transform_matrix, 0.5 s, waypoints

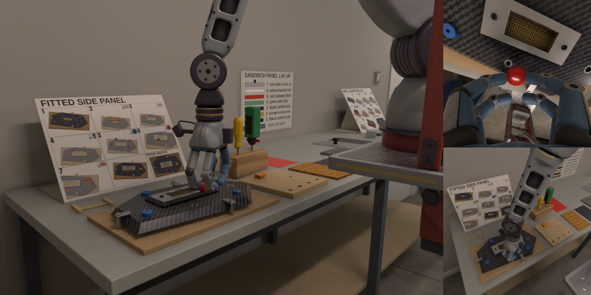R 525 315 80, 1 0 -100, 39 -92 0, 25, tips 18 -22 131, 18 20 131, -18 15 130, -18 -17 130. Camera -37 820 311, 71 -68 -18, -69 -72 0
matrix: 0.922 0.387 0.006 0.525 0.387 -0.922 -0.002 0.315 0.005 0.004 -1.000 0.080; gripper: 0.025; thumb: 0.018 -0.022 0.131; index: 0.018 0.020 0.131; middle: -0.018 0.015 0.130; ring: -0.018 -0.017 0.130

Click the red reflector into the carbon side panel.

matrix: 0.936 0.351 0.006 0.521 0.351 -0.936 0.008 0.334 0.008 -0.006 -1.000 0.072; gripper: 0.011; thumb: 0.018 -0.019 0.130; index: 0.018 0.015 0.129; ring: -0.018 -0.015 0.130
